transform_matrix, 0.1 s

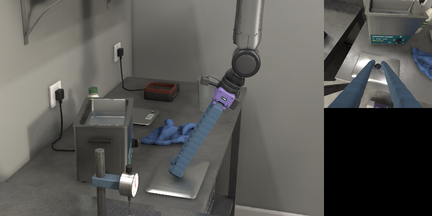R 662 230 44, 47 6 -88, 13 -99 0, 30. Camera 335 1671 794, 24 -90 -35, -96 -26 1
matrix: 0.876 0.127 0.466 0.662 0.115 -0.992 0.056 0.230 0.469 0.004 -0.883 0.044; gripper: 0.030

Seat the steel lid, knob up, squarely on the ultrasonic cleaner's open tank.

matrix: 0.875 0.128 0.467 0.663 0.115 -0.992 0.056 0.230 0.470 0.004 -0.883 0.043; gripper: 0.000
